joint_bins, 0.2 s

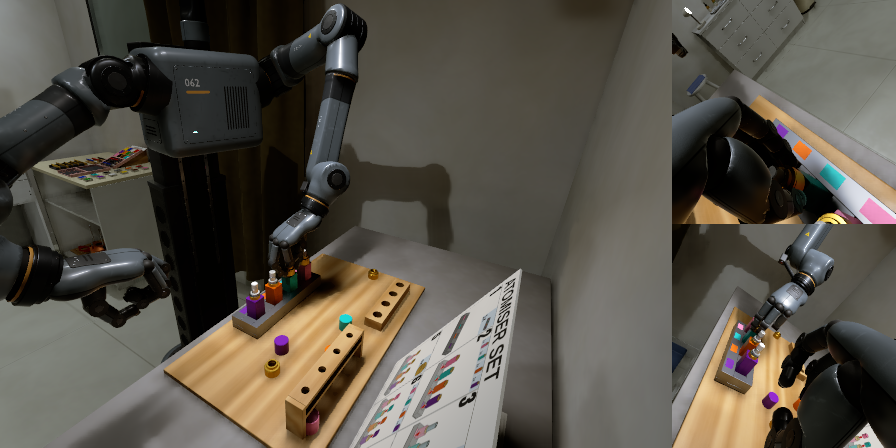R joints 8 60 3 91 117 -92 -79, 470 -357 180, 1 34 -94, 4 94 34, 9, tips 18 28 107, 25 64 109, 6 44 75, -13 40 67. L joints 115 23 -142 110 73 18 19, 435 -55 101, 1 0 -100, 16 99 0, 20, tips 17 -28 124, 25 -64 125, 6 -65 124, -14 -42 56. Torso joints 706. Camera 925 -482 493, -58 70 -40, 76 65 4

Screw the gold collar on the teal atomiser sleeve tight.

128 128 128 127 128 127 128 23 128 128 128 128 128 128 128 128 128 128 128 128 127 119 116 106 68 158 161 14 128 129 129 128 127 128 128 127 129 128 127 128 127
